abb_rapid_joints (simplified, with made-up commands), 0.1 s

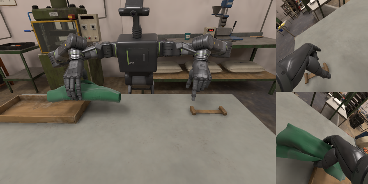R joints 98 51 -64 107 67 -85 53, 571 -209 950, 3 10 -99, 100 2 3, 84, tips 18 2 124, 21 101 125, 3 101 125, -13 101 122, -28 94 108. L joints 108 66 -79 111 79 -72 49, 538 269 935, 0 -18 -98, -100 1 0, 66, tips 15 9 124, 15 -102 125, 6 -44 74, -10 -40 66, -21 -39 59. Torso joints 157. Base. Camera 1108 79 1249, -87 -7 -49, -7 100 -3
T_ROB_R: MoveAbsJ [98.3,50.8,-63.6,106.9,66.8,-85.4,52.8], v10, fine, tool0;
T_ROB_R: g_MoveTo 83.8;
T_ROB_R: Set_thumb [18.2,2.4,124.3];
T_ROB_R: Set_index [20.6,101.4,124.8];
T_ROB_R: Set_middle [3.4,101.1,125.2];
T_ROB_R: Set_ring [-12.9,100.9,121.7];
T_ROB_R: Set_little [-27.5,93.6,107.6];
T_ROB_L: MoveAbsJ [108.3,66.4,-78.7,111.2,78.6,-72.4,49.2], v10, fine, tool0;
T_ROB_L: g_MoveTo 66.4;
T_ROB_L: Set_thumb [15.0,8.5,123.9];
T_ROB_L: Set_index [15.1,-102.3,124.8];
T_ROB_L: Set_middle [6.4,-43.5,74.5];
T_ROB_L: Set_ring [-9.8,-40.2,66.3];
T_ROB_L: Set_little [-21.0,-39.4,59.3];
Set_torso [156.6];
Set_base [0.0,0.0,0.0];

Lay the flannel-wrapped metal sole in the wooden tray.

T_ROB_R: MoveAbsJ [97.9,57.9,-62.4,105.3,70.1,-82.9,44.9], v400, fine, tool0;
T_ROB_R: g_MoveTo 68.4;
T_ROB_R: Set_thumb [18.4,47.7,116.3];
T_ROB_R: Set_index [20.0,75.6,126.9];
T_ROB_R: Set_middle [4.4,80.0,124.3];
T_ROB_R: Set_ring [-11.9,94.5,122.3];
T_ROB_R: Set_little [-27.5,91.7,108.6];
T_ROB_L: MoveAbsJ [108.4,66.4,-78.7,111.2,78.6,-72.5,49.2], v10, fine, tool0;
T_ROB_L: g_MoveTo 66.6;
T_ROB_L: Set_thumb [14.9,8.8,123.8];
T_ROB_L: Set_index [15.1,-102.1,124.8];
T_ROB_L: Set_middle [6.4,-43.7,73.8];
T_ROB_L: Set_ring [-9.9,-40.2,65.5];
T_ROB_L: Set_little [-20.7,-39.4,59.3];
